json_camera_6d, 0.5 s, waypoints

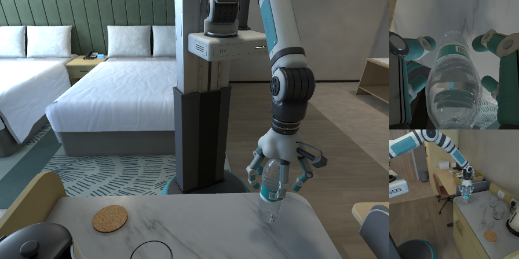R 204 131 630, 1 88 47, -92 -18 36, 83, tips 0 -50 147, 47 -16 147, 29 40 147, -29 40 147, -47 -15 147. Camera 1362, 0 -87 -48
{"arm": {"position": [0.204, 0.131, 0.630], "rotation": [-0.400, 0.431, -0.809, -0.916, -0.179, 0.358], "gripper": 0.083, "thumb": [0.000, -0.050, 0.147], "index": [0.047, -0.016, 0.147], "middle": [0.029, 0.040, 0.147], "ring": [-0.029, 0.040, 0.147], "little": [-0.047, -0.015, 0.147]}}

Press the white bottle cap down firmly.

{"arm": {"position": [0.203, 0.149, 0.646], "rotation": [-0.676, 0.349, -0.649, -0.737, -0.315, 0.598], "gripper": 0.084, "thumb": [0.000, -0.050, 0.147], "index": [0.048, -0.016, 0.147], "middle": [0.029, 0.040, 0.147], "ring": [-0.029, 0.041, 0.146], "little": [-0.047, -0.015, 0.146]}}
